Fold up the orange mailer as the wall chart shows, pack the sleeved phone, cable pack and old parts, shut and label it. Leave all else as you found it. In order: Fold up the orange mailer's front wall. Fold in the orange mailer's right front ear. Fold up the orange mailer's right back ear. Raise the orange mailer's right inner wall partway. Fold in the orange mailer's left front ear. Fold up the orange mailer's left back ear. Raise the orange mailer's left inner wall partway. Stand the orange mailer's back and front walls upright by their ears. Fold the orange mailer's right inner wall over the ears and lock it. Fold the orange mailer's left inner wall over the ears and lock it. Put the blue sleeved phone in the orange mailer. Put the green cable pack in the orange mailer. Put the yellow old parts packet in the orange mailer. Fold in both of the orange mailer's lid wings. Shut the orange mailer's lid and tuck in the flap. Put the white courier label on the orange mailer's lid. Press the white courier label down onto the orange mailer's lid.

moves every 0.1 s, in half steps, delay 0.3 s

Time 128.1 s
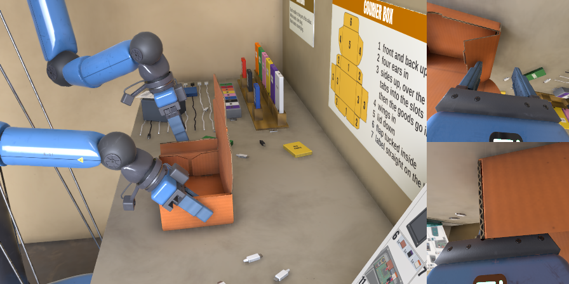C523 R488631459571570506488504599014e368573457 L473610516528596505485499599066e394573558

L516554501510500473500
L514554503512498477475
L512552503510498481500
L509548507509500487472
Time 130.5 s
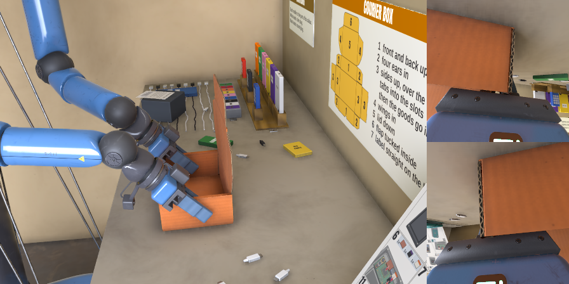C523 R487631459569573506488503599016e369573457 L478631514568573510488498599014e385573565

R500484502497500508500 L500484502503496512500
R498474500500498500500 L496474502501498506500
R498460498501496492500 L492464505
R498436496503492484500 L487438507
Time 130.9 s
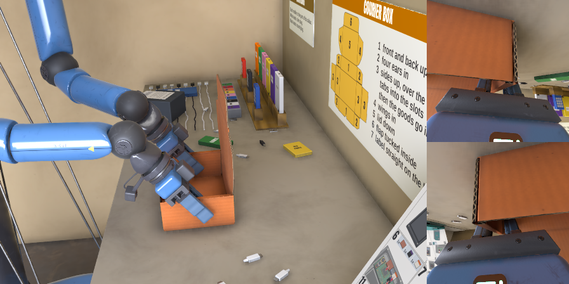C523 R488630459562579502491505599027e371573457 L481631515560579512488495599026e387573562

R497416492502486480504 L481420514498496500505
R500426476493468493500 L482438542492482499500
R502446462483448508500 L485464572486468497500
R508454451478432518508 L487480596480458498510
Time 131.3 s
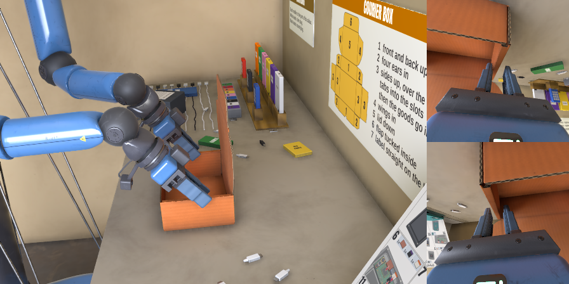C523 R487619458567574506486505599027e368573457 L479619516559580512487495599026e387573563

R509454441472418525500 L489488616476448496500
R515456440469408529505 L492492627471442495506
R527458449467406531500 L494494631471440495500
R543460462467408531504 L498494633471440495505
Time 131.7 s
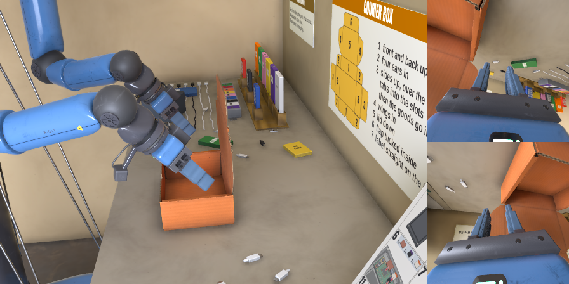C523 R488606450556580523446514583035e375573456 L475611533556581516462508592036e379573569

R558464479467412529500 L500496633471440495500
R560470492472424525500 L500496635471440495506
R544480498482446518500 L500496635471440495500
R524488500489470511500 L500496635471440495505
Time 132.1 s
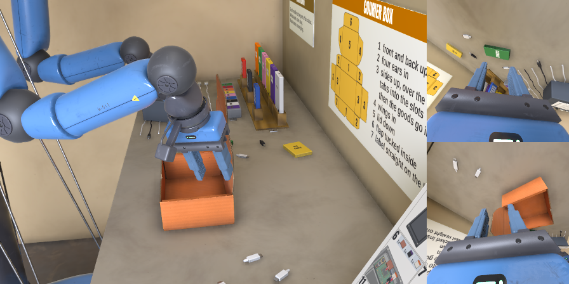C523 R495597439518595527404511525044e407566446 L474609561551583522427528563047e369571569

R510494499494488503500 L500494635471440495500
L496496633471440495506
L488498634471440495500
L482500632471440495505
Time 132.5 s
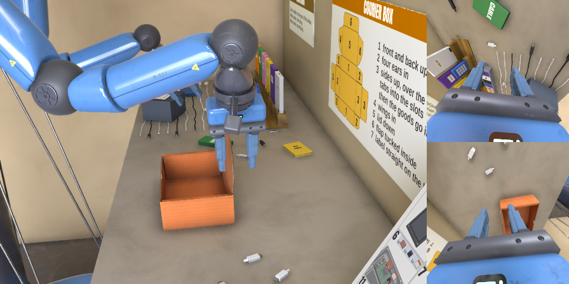C523 R503593439498598518401500489044e428553445 L474609591543587524410540518058e370572562

L476502631472440497500
L470502629472442497506
L468502630471442495500
R498500500 L468502630471440495506
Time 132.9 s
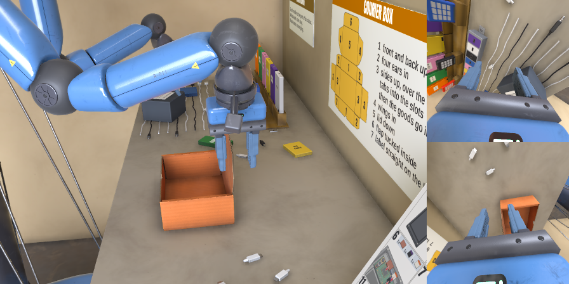C523 R503593439498598518401500489044e428553445 L471608619537591521415542468069e383573562

L468500630472440497500
L468500628470442497505
L470502627472442497500
L470502627472442497505
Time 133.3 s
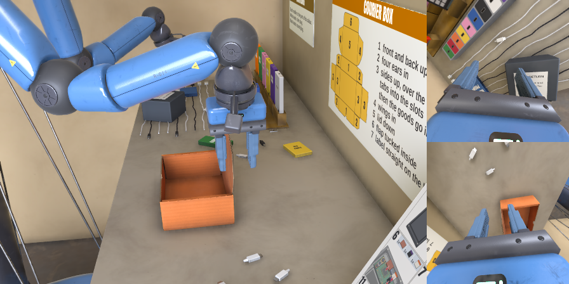C523 R503593439499598518401501489044e428553445 L464609647532594516441532426081e395572575

L467500626472442497500
L470506615476448496503
L476524591482458496500
L485548560488472497500
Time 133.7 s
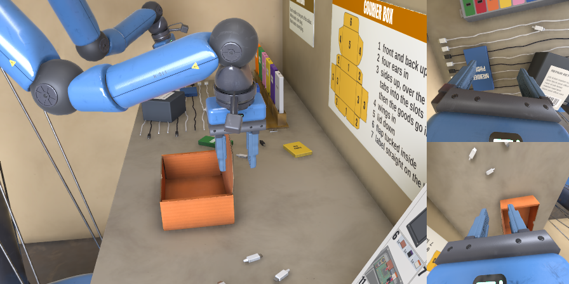C523 R503593439498598518401501489044e428553445 L457609675529595507480513403091e403565597

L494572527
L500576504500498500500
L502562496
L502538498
